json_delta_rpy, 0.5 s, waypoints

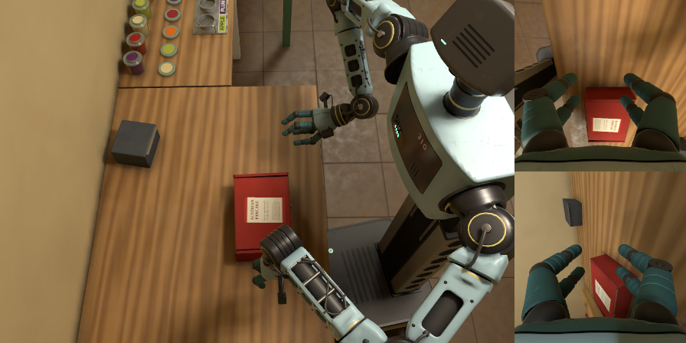R 296 -271 992, 85 -14 -50, -50 8 -86, 49, tips 19 -33 131, 19 32 131, -19 32 131, -19 -32 131. L 431 147 1039, 1 1 -100, 99 -17 1, 62, tips 19 40 131, 19 -39 131, -19 -39 131, -19 39 131. Base. Camera 515 445 2184, -7 -46 -89, -98 20 -3

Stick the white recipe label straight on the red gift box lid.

{"right": {"position": {"x": 1.4, "y": -29.1, "z": 0.0}, "grip": 0.71, "thumb": {"thumb_x": 0.0, "thumb_y": -15.2, "thumb_z": 0.1}, "index": {"index_x": 0.0, "index_y": 16.1, "index_z": 0.0}, "middle": {"middle_x": 0.0, "middle_y": 16.1, "middle_z": 0.0}, "ring": {"ring_x": 0.0, "ring_y": -16.1, "ring_z": 0.0}}, "left": {"position": {"x": -5.3, "y": 19.0, "z": 13.1}, "rotation": {"roll": 0.1, "pitch": 0.2, "yaw": -0.6}, "grip": 0.81, "thumb": {"thumb_x": 0.0, "thumb_y": 13.9, "thumb_z": 0.1}, "index": {"index_x": 0.0, "index_y": -14.0, "index_z": 0.0}, "middle": {"middle_x": 0.0, "middle_y": -14.0, "middle_z": 0.0}, "ring": {"ring_x": 0.0, "ring_y": 14.0, "ring_z": 0.1}}, "base": {"forward": 0.0, "left": -0.1, "turn_left": 0.0}}
